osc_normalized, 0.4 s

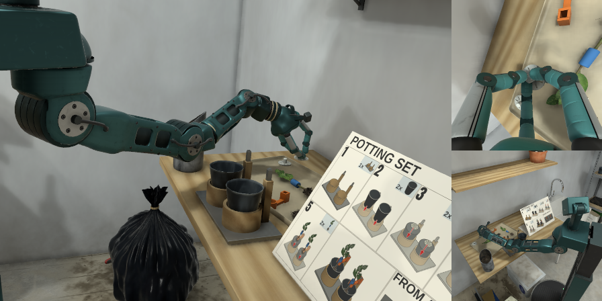R 818 -28 962, 48 -34 -81, -72 37 -59, 7, tips 0 -9 149, 12 7 151, -11 6 150. Base. Camera -228 -717 1367, 68 66 -32, 71 -70 7

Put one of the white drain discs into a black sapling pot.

[-0.466, -0.264, 0.205, -0.067, 0.116, -0.414, 1.00, 0.000, 0.000, 0.000, 0.000, 0.000, 0.000, 0.000, 0.000, 0.000, 0.000, 0.000, 0.000]
